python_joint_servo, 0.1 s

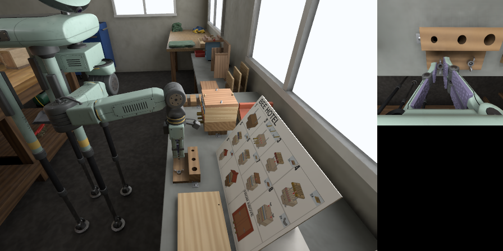R joints 96 95 -82 104 -83 97 9, 579 -346 51, 0 0 -100, -1 -100 0, 13. Torso joints 592. Base. Camera 598 -927 568, 3 83 -56, 100 -5 -2
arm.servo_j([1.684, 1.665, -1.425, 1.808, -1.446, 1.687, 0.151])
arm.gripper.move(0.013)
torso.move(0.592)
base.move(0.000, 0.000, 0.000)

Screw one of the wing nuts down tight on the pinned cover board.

arm.servo_j([1.646, 1.752, -1.375, 1.778, -1.353, 1.718, 0.145])
arm.gripper.move(0.000)
torso.move(0.591)
